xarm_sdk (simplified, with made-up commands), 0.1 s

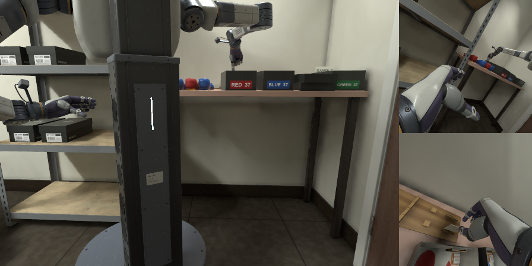R 467 -735 941, 7 -7 -100, 71 -69 10, 5, tips 15 32 124, 16 61 125, 6 44 75, -10 40 67, -22 39 60. L 237 123 764, -30 -93 -23, -87 36 -34, 96, tips 15 12 123, 21 -106 124, 4 -106 125, -13 -107 122, -28 -104 102. Base. Camera -727 171 854, 85 -47 -21, -49 -87 0
right.set_servo_cartesian([466.7, -734.9, 940.7, 174.4, 0.0, 45.8])
right.set_gripper_position(44)
right.move_thumb(14.8, 32.1, 124.2)
right.move_index(15.5, 60.6, 125.2)
right.move_middle(6.3, 43.7, 74.7)
right.move_ring(-10.0, 40.2, 66.6)
right.move_little(-21.6, 39.3, 59.6)
left.set_servo_cartesian([237.3, 122.7, 764.3, -124.7, -65.7, -165.5])
left.set_gripper_position(850)
left.move_thumb(15.0, 12.0, 123.1)
left.move_index(21.1, -105.7, 124.2)
left.move_middle(4.0, -106.2, 125.3)
left.move_ring(-12.5, -106.9, 121.5)
left.move_little(-28.1, -104.4, 102.2)
base.move(0.0, 0.0, 0.0)

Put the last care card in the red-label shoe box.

right.set_servo_cartesian([466.7, -734.9, 937.6, 174.4, 0.0, 45.7])
right.set_gripper_position(50)
right.move_thumb(14.7, 32.0, 124.2)
right.move_index(15.0, 61.1, 125.2)
right.move_middle(6.3, 43.5, 74.6)
right.move_little(-21.3, 39.3, 59.7)
left.set_servo_cartesian([237.3, 122.5, 764.4, -124.8, -65.7, -165.5])
